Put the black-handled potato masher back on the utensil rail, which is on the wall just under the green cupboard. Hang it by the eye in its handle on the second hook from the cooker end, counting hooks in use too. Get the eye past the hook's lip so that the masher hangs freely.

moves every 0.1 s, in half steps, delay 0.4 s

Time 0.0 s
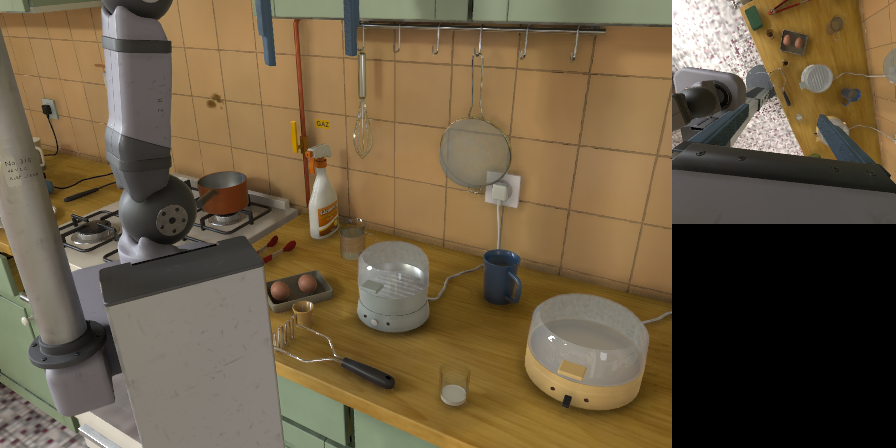C526 R488534475500600500590500543128e437503435

hold
R500502500
R500508500e500508500
R500518500e500520500
R500528500e500530500
R500534500e500536500
R500540500e500540500
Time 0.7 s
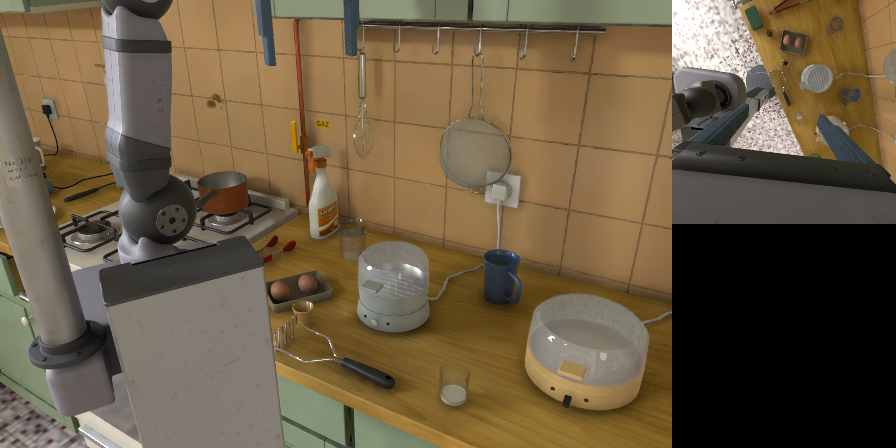C526 R488535475500600500590500543128e437504435

R500548500e496542497
R500552500e496542496
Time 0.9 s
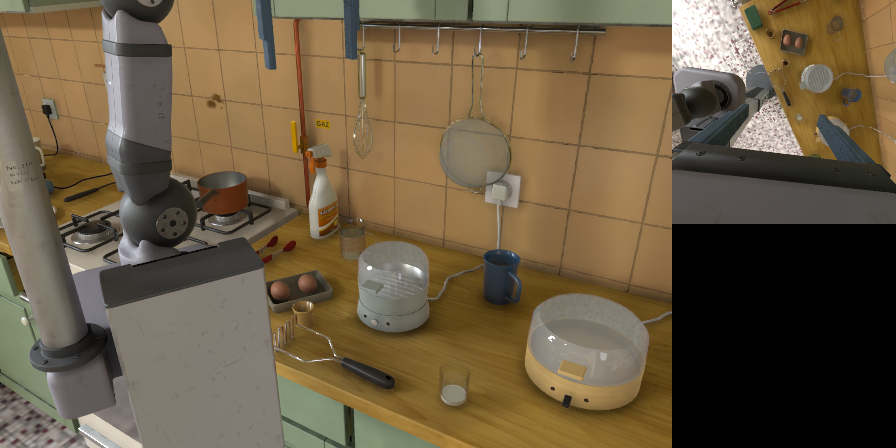C526 R488537475500600500590500543128e437507435

R500546500e496542497
R500540500e500542500
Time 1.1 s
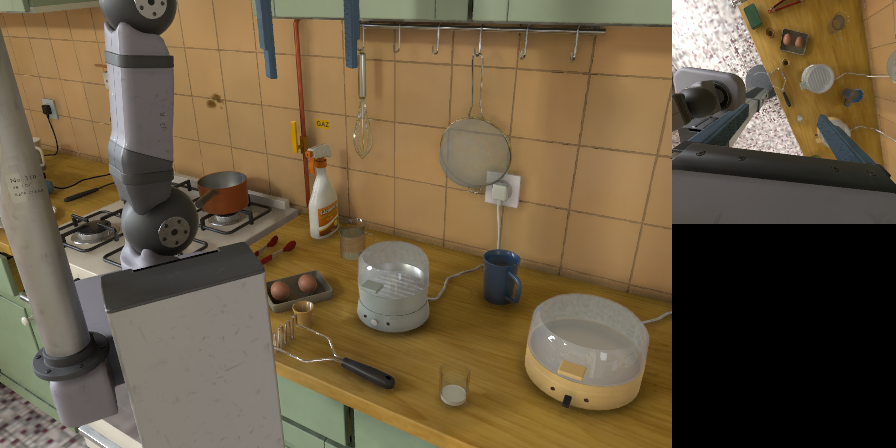C526 R488543475500600500590500543128e437511435

R500540500e500542500
R500542500e500542500
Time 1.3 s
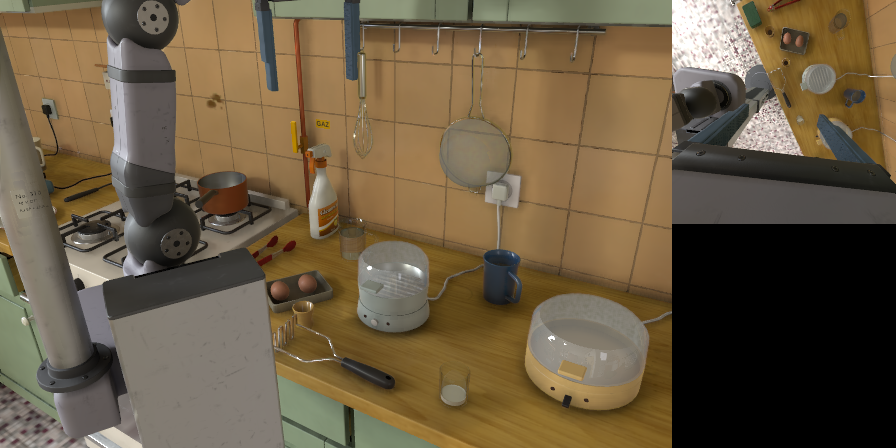C526 R488547475500600499590500543128e436515435

R500544500e500542500
R500544500e499542498
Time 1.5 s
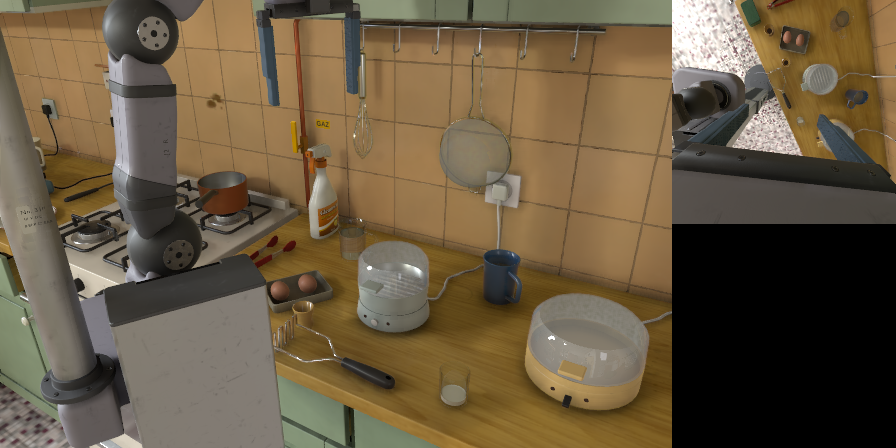C526 R488552475500600500590500543128e436520435

R500540500e500540500
R500538500e500540500
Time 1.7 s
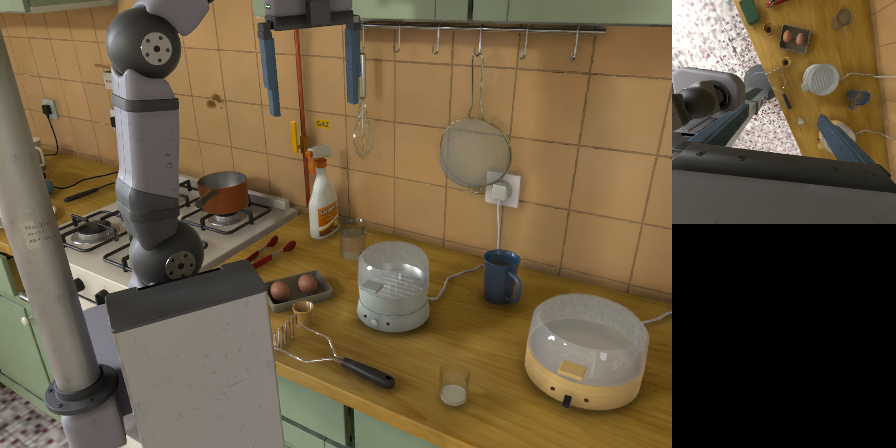C526 R488556475500600500590500543128e436524435

R500538500e501540502
R500540500e500540500
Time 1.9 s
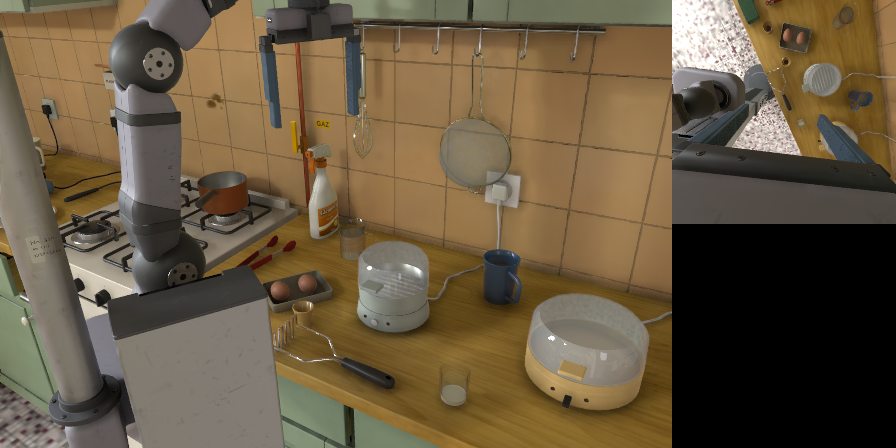C526 R488561475500600500590500543128e436529435

R500540500e500540500
R500538500e500540500
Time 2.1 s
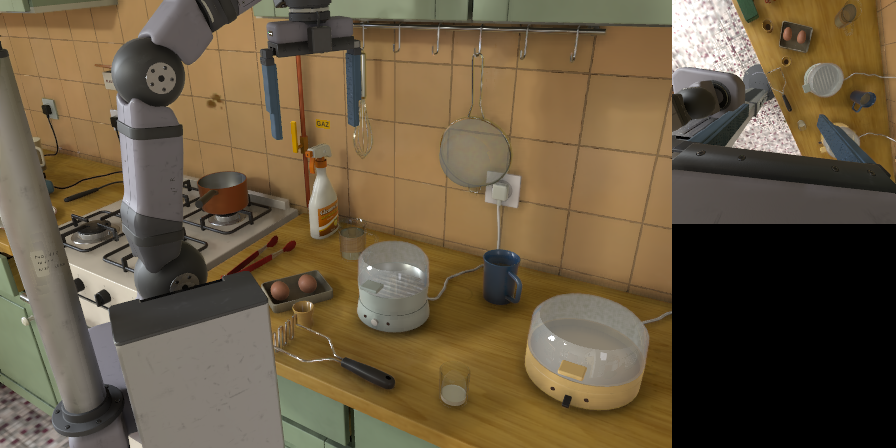C526 R488566475500600500590500543128e436533435

R500538500e501540502
R500540500e500540500
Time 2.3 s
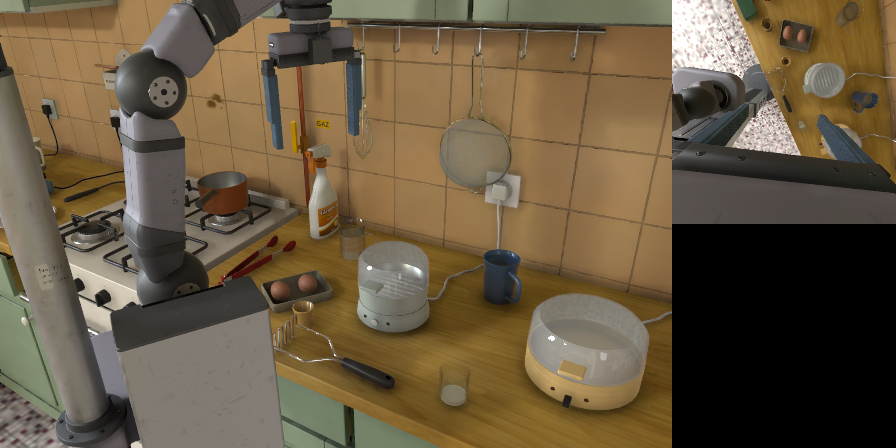C526 R488571475500600500590500543128e436538435

R500542500e499540498
R500540500e500540500
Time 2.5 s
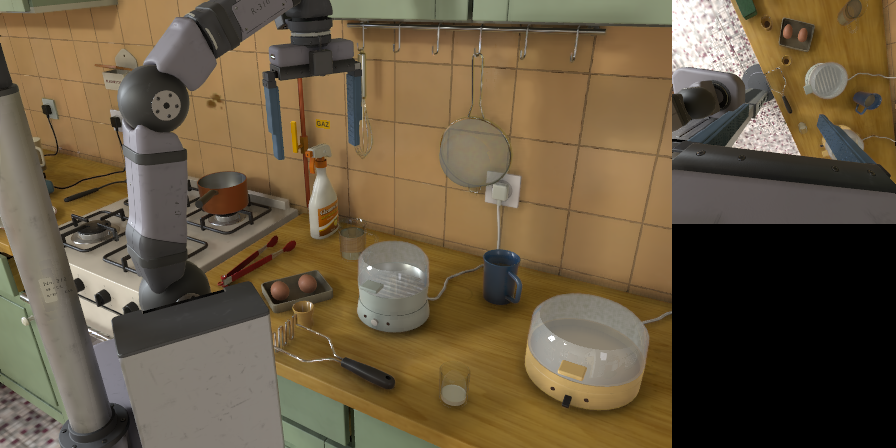C526 R488574475500600500590500543128e436542435

R500538500e501540502
R500540500e500540500
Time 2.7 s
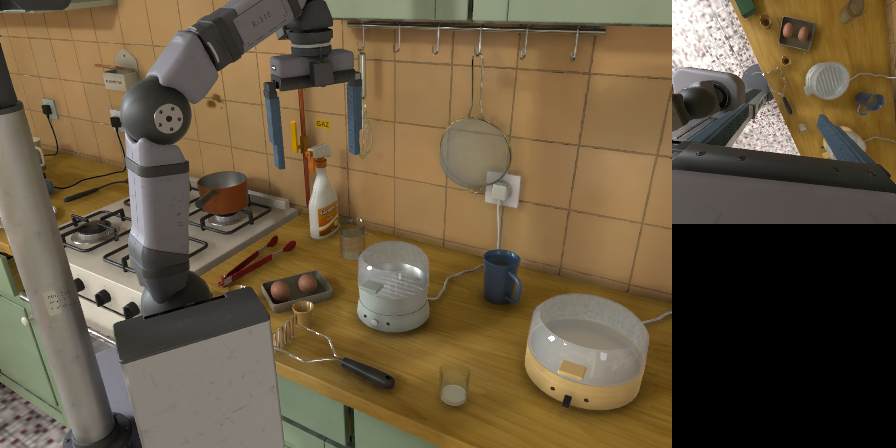C526 R488578475500600500590500543128e436546435

R500540500e500540500
R500538500e500540500
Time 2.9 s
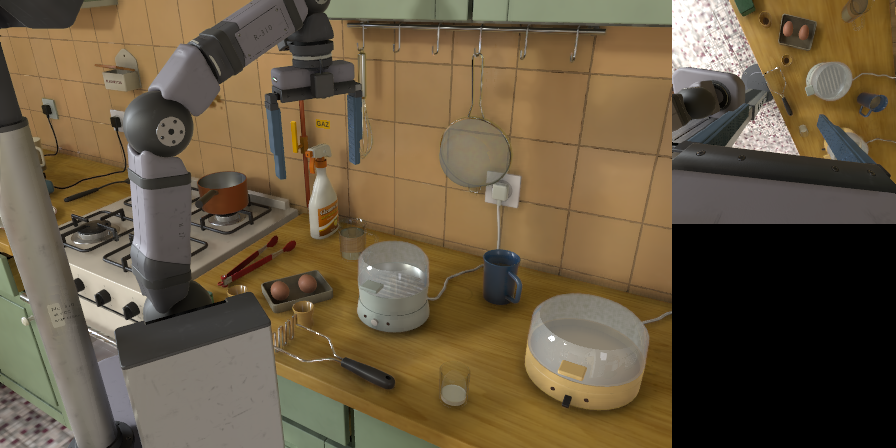C526 R488583475500600500590500543128e436551435

R500538500e500540500
R500540500e500540500
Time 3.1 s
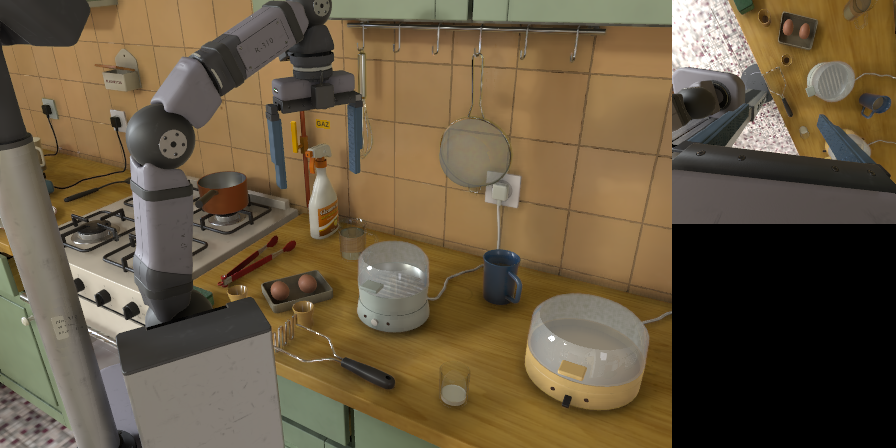C526 R488588475500600500590500543128e436555435

R500538500e500540500
R500534500e503540501
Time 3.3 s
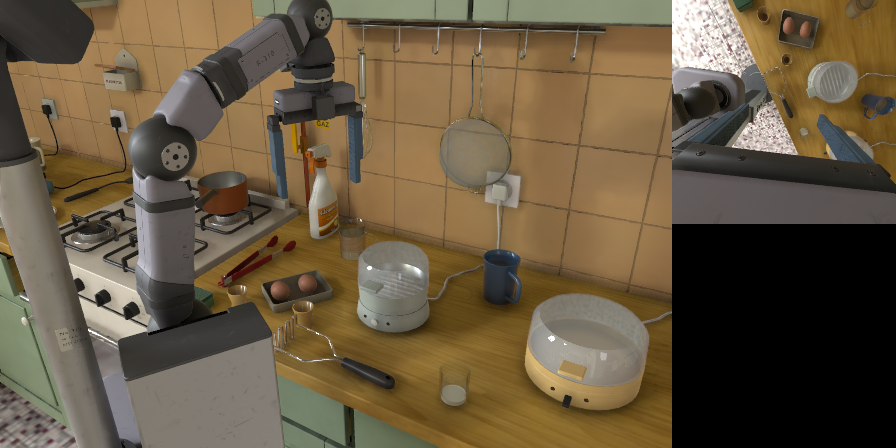C526 R488592475500600500590500543128e436559435

R500526500e504540504
R500516500e504528504
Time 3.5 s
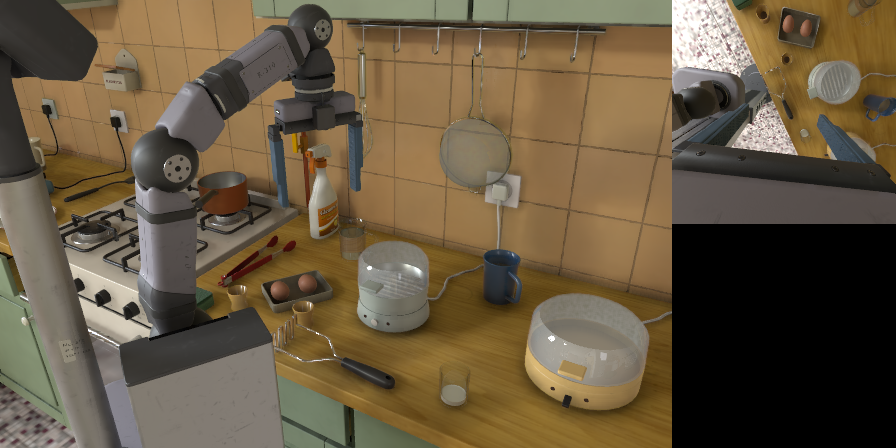C526 R488596475500600500590500543128e436564435

R500508500
hold
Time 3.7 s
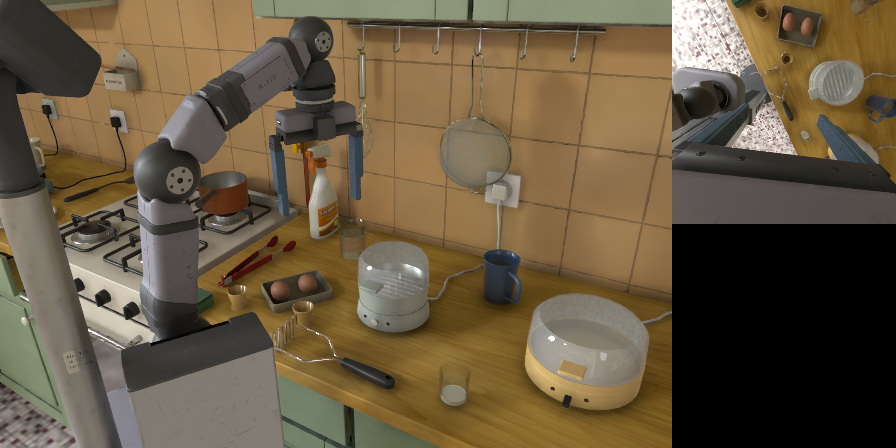C526 R488600475500600500590500543128e437568435

hold
hold
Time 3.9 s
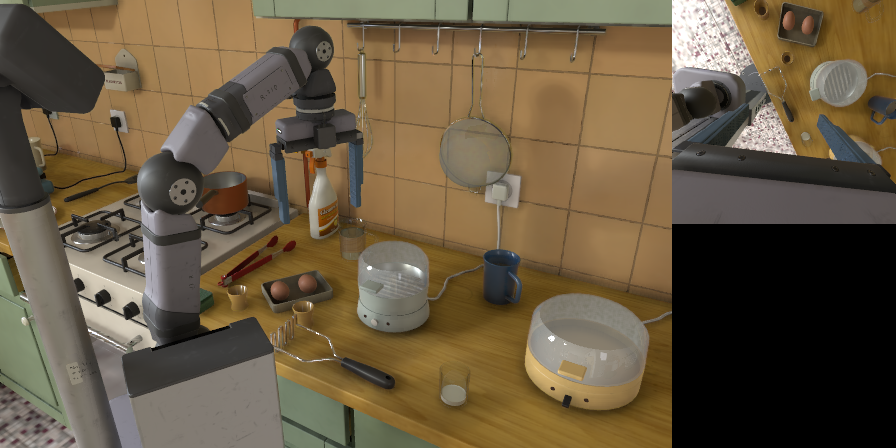C526 R488602475500600500590500543128e437572436

R499508503501508497486
R499514507502520495500
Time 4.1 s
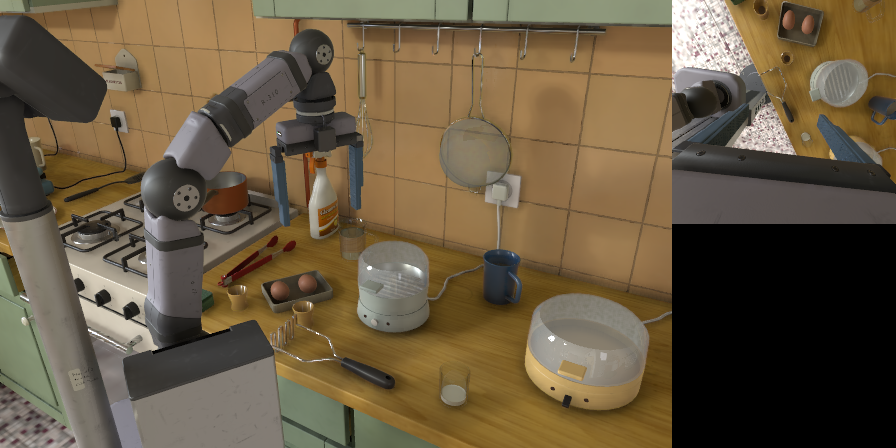C526 R488603475500600500590500543128e437572436

R499522512504534489500
R498532514504546485500
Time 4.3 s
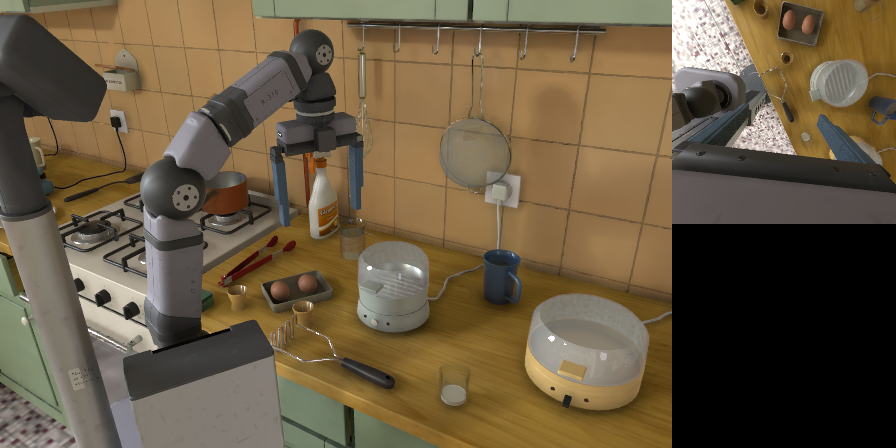C526 R488603475500600500590500543128e437572436

R497540517505558479500
R498548519507566479500
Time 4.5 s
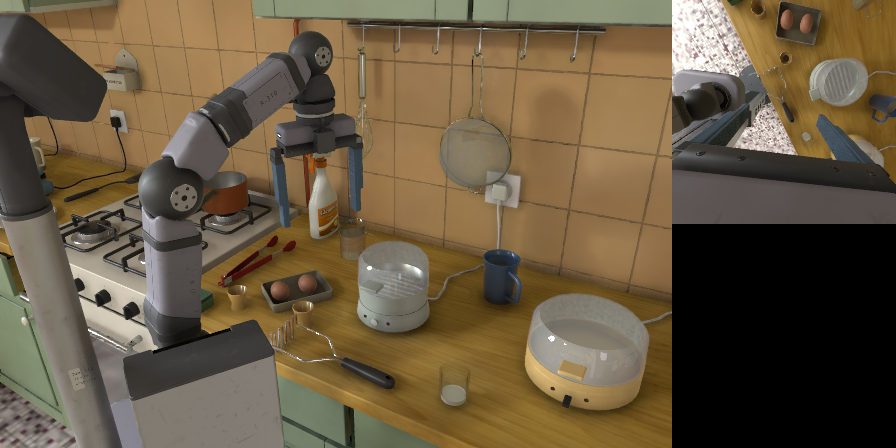C526 R488604476502600500593498537114e436571434

R500552518509570478500
R502554517511572477500
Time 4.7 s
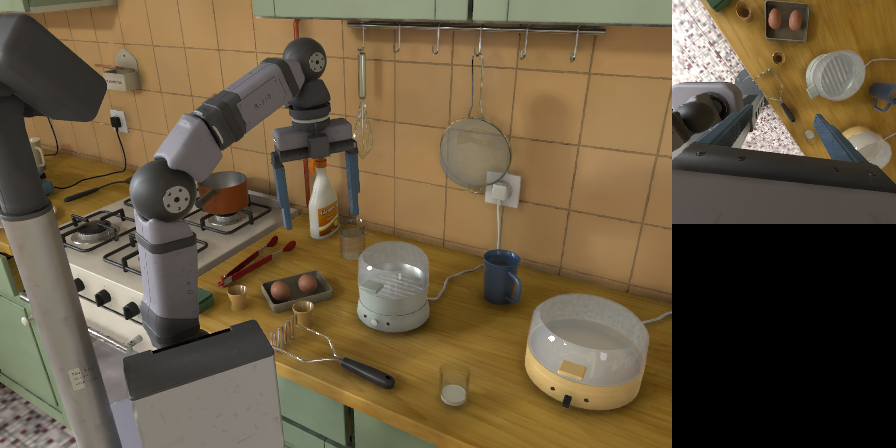C526 R488608478508600500597492521114e432571432

R500554513511572477500
R498556510512572476500
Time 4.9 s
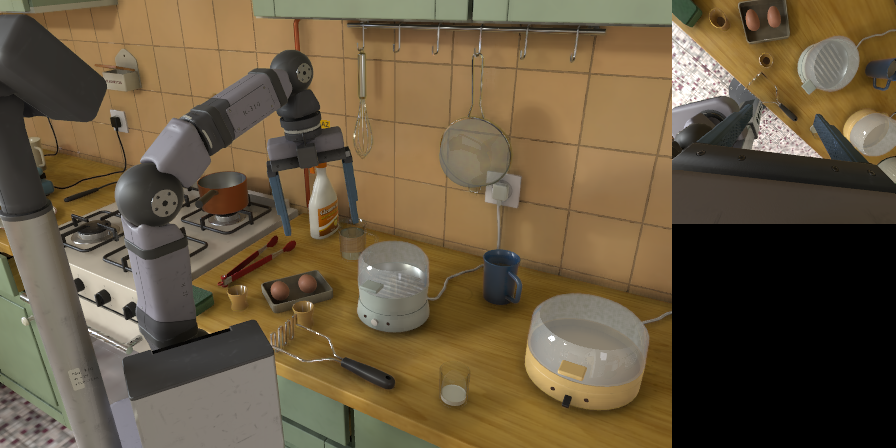C526 R488614480519598499598481490114e429571428

R496560506514570475500
R494560501516570474500
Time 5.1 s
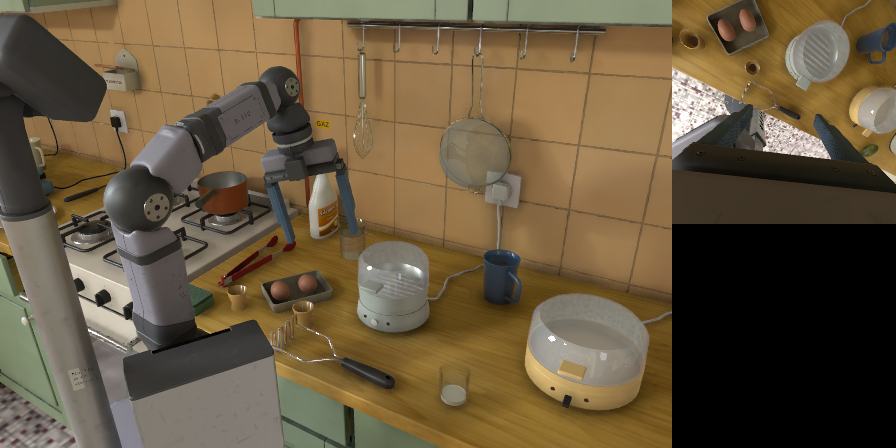C526 R488620482527596497589473464114e427572425

R491560496518570473500
R488560490520568474500
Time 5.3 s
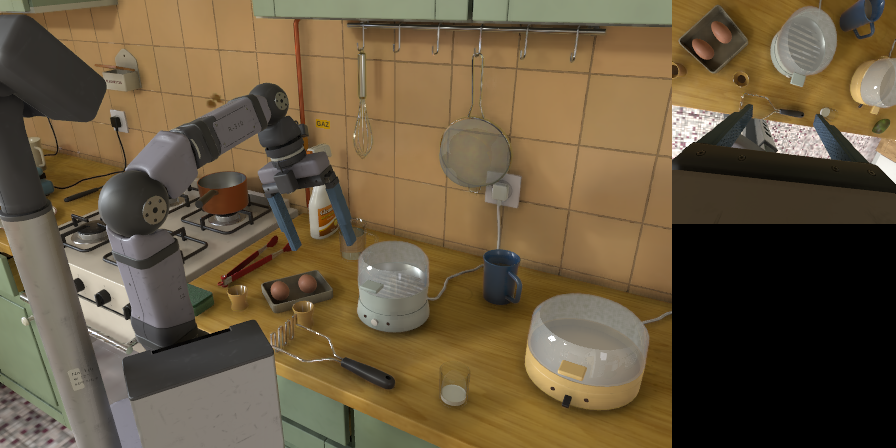C526 R488625483533594493578469446114e427572423

R487562482522566473500
R484562477523566470500
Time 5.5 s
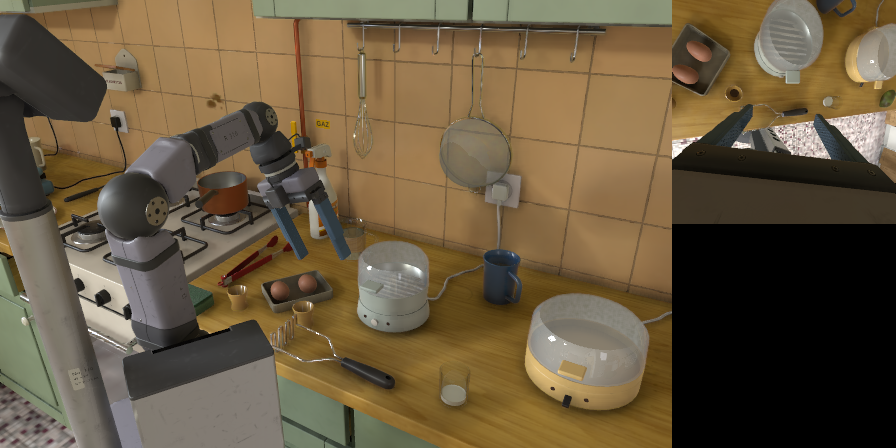C526 R487631483541591489558465426114e427572422

R484562472525566470500
R483560471527562469500
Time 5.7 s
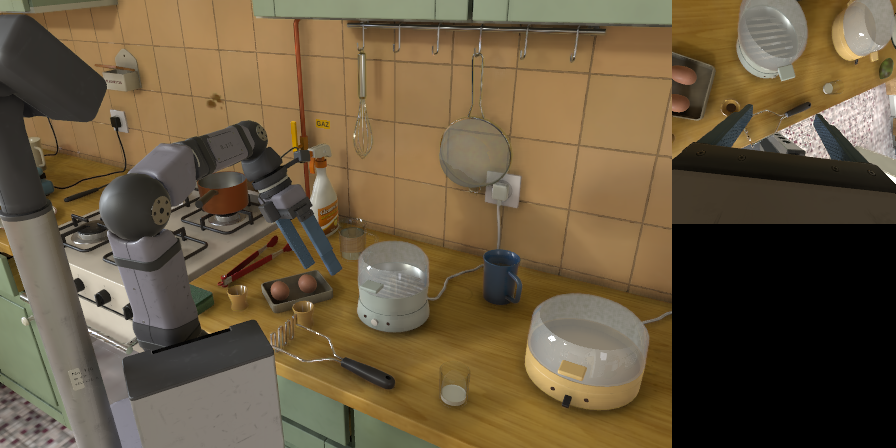C526 R486638482547587484534466412114e428572422

R483554471524556472500
R485546474520548477500
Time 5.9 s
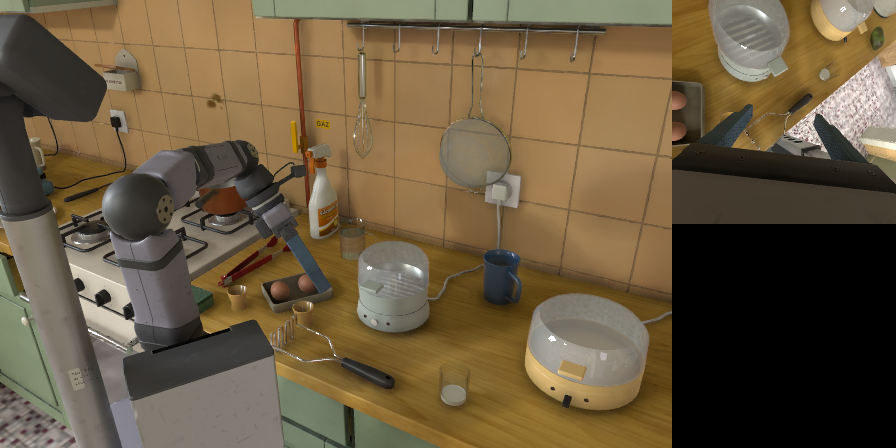C526 R484645479552583479508471405114e429572422

R488536481516536483500
R493526486512526487500
